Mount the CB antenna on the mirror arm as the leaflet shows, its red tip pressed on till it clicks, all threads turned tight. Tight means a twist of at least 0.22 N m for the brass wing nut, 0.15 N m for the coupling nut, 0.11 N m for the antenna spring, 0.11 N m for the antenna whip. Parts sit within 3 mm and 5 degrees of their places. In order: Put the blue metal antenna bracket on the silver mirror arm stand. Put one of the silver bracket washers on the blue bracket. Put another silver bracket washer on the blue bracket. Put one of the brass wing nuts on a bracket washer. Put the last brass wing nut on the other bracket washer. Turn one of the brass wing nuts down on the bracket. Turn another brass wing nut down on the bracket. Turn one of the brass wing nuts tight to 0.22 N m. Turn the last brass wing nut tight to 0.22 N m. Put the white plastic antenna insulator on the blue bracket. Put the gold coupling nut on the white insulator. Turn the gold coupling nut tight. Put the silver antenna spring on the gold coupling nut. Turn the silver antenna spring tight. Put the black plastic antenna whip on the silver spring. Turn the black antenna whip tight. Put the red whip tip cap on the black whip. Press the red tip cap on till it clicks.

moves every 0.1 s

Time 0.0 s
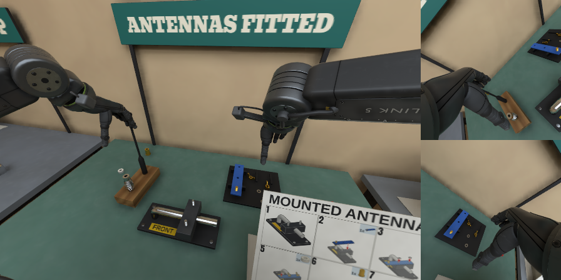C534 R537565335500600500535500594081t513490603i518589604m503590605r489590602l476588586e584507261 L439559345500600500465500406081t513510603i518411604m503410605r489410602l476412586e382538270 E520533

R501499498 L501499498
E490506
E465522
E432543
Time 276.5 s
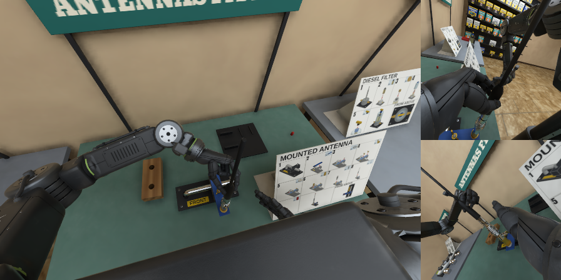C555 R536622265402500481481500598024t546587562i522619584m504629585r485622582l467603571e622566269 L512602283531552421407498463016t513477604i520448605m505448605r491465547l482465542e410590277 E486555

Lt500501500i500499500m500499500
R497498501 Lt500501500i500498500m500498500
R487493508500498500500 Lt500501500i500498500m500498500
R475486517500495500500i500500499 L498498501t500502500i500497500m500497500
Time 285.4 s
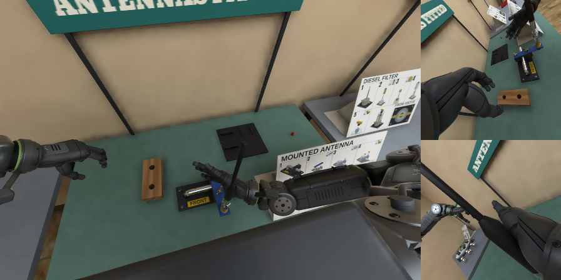C555 R496606281410500456456500590024t547587562i522618584m504629585r485622582l467601574e613579283 L424598294500600499427500431040t513488605i520435605m506434605r492466556l482467550e372552213 E486555

R534499458i500499500
R552499446i501502497
R560498444
R557498451t501499500
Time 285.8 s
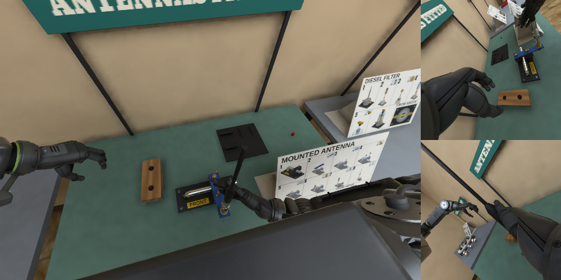C555 R511606267410501456456500590022t545589560i522619584m504629585r485622582l467604571e620569272 L424597292500600499427500431040t513488605i520435605m506434605r492466556l482467550e371551210 E486555

R539498473t502498502
R519499494t502498502i500496504l500497503
R499500512i500496504l499499500
R486500522i500498501l500499500
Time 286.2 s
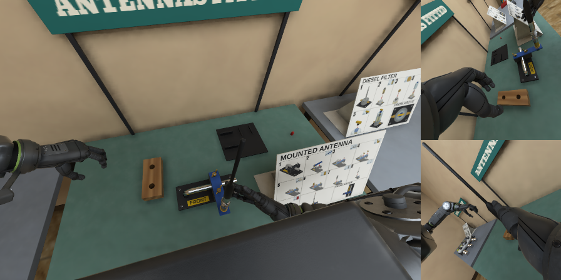C555 R518606268410501457457500590024t547587563i522619584m504629585r485622582l467600575e623561270 L424597294500600500427500431040t513488605i520435605m506434605r492466556l482467550e372552214 E486555

R485500518l499503497
R490499510
hold
R500499499
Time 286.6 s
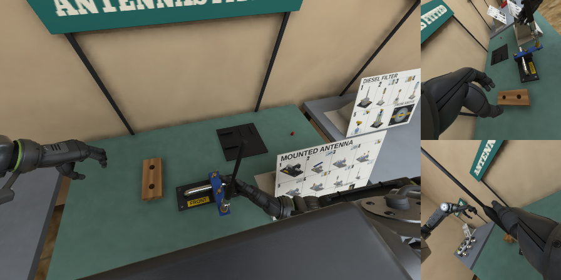C555 R514606271410501457457500590024t547587563i522618584m504629585r485622582l467603573e622564271 L424597294500600500427500431040t513488605i520435605m506434605r492466556l482467550e372552214 E486555

hold
hold
R512498513503496494500 L518502499496498496500t500498500m500501500
R524496525507492488500 L535505497491495491500
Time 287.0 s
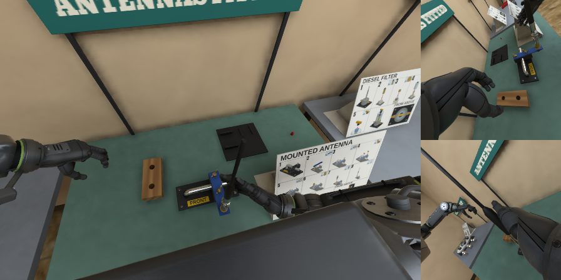C555 R516606273411504455455500589024t547587563i522618584m504629585r485622582l466603572e623563271 L426598294502600498428500430040t513487605i520435605m506435605r492466556l482467550e372552215 E486555

R536491529513487480500 L548506496488493487500
R542489526517484474500 L552507496486492485500
R540487524520483471500 L550507496486492484500
R535487526522482470500 L548507495486491484500
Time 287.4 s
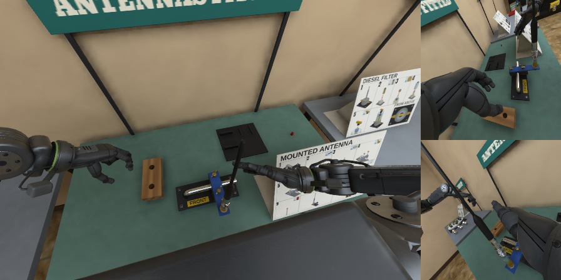C555 R529603281426536444439498579024t547587563i522618584m504629586r485622582l466603572e626545261 L443600292519597483435500424038t513486605i520435605m506435605r492466556l482467550e371558224 E486555

R526488530523482471500 L545506495487491483500
R518489534525482472500 L543506496487491483500e504515522
R512490537526481474500 L542507496488491482500
R508490539528481476500e496497517 L542507496488491482500
